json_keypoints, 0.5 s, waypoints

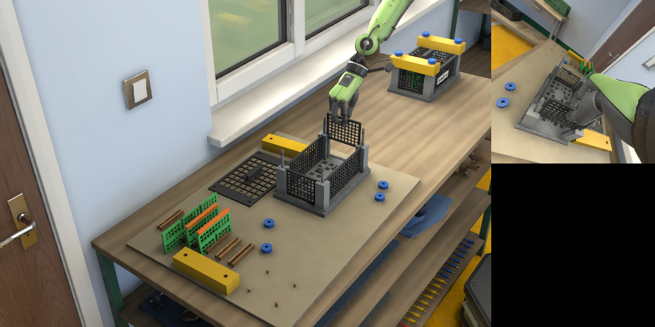R 473 -575 176, 6 -2 -100, 99 -11 6, 0, tips 15 38 125, 24 51 126, 6 54 125, -10 43 56. Base. Camera 1782 193 1037, -62 -55 -55, -63 77 -6
{"arm": {"points": [465.5, -571.9, 296.0, 463.0, -573.6, 175.6, 482.9, -575.7, 176.9], "thumb": [14.7, 37.5, 124.7], "index": [23.7, 51.2, 125.9], "middle": [5.8, 54.0, 125.1], "ring": [-10.1, 42.8, 56.0]}, "base": [0.0, 0.0, 0.000]}

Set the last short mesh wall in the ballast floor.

{"arm": {"points": [466.0, -571.7, 239.3, 463.6, -573.3, 119.0, 483.4, -575.6, 120.3], "thumb": [19.7, 56.5, 117.7], "index": [23.1, 47.0, 124.5], "middle": [5.9, 48.9, 122.9], "ring": [-10.0, 42.5, 55.8]}, "base": [-0.3, 0.0, 0.000]}
